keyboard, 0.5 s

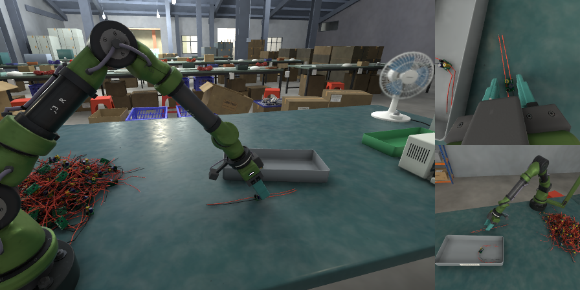R 128 393 572, 51 85 14, 27 0 -96, 39. Camera 1175, 0 40 92, 100 0 0

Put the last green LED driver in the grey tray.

> f11 s1 l1 x27
